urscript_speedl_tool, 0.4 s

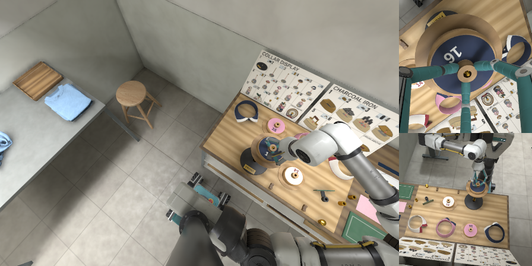R 328 734 211, 5 96 28, 18 -29 94, 25, tips 0 -18 198, 19 10 199, -15 9 199. Base. Camera 1036, 0 93 36, 100 1 0

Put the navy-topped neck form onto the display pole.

speedl(in_tool([-0.002, -0.060, 0.202, 0.00, 0.00, 0.00]), a=5)
rq_move(240)
set_thumb([0.000, 0.000, 0.000])
set_index([0.000, 0.000, 0.000])
set_middle([0.000, 0.000, 0.000])
set_base([0.000, 0.000, 0.000])
